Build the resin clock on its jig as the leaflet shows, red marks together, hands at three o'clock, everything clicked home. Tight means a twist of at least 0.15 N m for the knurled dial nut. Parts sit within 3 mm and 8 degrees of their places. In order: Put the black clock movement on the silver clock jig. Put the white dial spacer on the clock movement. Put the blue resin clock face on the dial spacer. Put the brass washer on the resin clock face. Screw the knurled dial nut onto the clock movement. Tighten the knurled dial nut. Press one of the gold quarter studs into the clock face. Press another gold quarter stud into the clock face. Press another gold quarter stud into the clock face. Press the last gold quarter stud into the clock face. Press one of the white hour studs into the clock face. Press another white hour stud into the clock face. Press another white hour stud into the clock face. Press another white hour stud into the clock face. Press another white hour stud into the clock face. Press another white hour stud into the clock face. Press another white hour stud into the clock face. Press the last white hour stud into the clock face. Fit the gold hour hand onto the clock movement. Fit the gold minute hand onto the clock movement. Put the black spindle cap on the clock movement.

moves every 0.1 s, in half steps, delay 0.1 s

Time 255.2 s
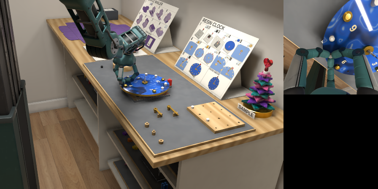C527 R487641570500600501570501429007t500488635i510506634m489506634e473574498

R501494498
R501490498
R501490498
hold
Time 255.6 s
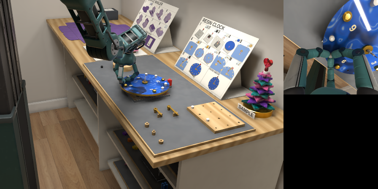C527 R487641570500600500570500428007t500488636i510506635m489506635e472575497

R498496499
hold
hold
R500498500
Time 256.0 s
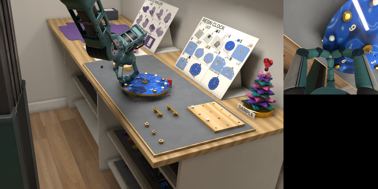C527 R487640570500600500570500428007t500488636i510506635m489506635e472575497

hold
R500498500t500508495i489494492m511494492
R500502500t500503498i496498497m504498497
R500504500t500499500i501500500m499500500
Rt500498500
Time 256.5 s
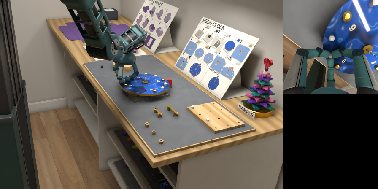C527 R487641570500600500570500428008t500488636i510506636m489506636e472575498

R501496498t500498500i502501500m498501500
R504478498500502500500t500498500i502501500m498501500
R511456496500506500500t500494500i505503500m495503500
R537444489500514500500t500492500i508504500m493504500
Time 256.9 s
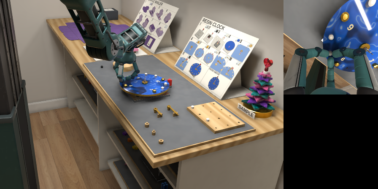C527 R488636570500600500569500427014t500484636i513507636m487508636e473575497

R569446479500520500500t500493500
R592462466500524500500i505503501m496502501
R603478460499524502500
R602490454499524502500
